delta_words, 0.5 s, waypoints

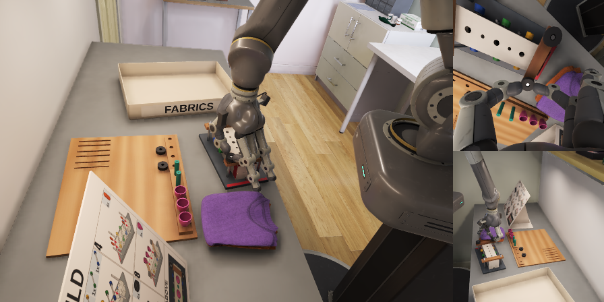R 82 503 607, 0 100 0, 68 0 -73, 18, tips 0 -23 158, 30 111 168, 0 18 160, -30 114 165. Camera 588, 9 62 78, 99 -14 0

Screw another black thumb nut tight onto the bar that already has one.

R left 1 down 1 cw 60 close 15t500510496i500497502m500486493r500486509
